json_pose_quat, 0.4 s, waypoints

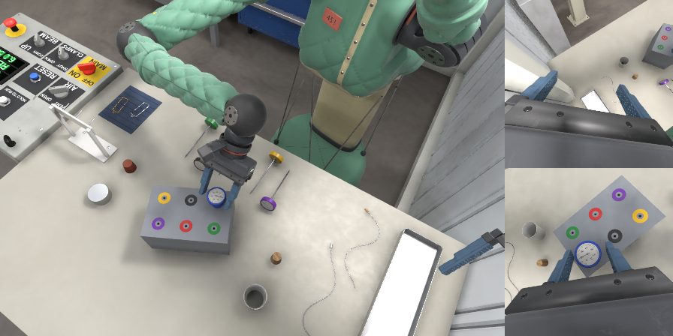R 756 80 146, 59 10 -80, 18 -98 0, 60. L 689 537 373, 71 -21 -67, -51 -81 -28, 110. Camera 932 337 834, -37 -31 -88, -67 74 2
{"right": {"position": [0.756, 0.080, 0.146], "rotation": [0.026, -0.946, -0.085, -0.313], "gripper": 0.060}, "left": {"position": [0.689, 0.537, 0.373], "rotation": [0.022, -0.862, 0.304, -0.404], "gripper": 0.110}}

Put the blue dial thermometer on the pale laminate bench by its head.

{"right": {"rotation": [0.028, -0.946, -0.085, -0.312], "gripper": 0.034}, "left": {"position": [0.689, 0.537, 0.372]}}
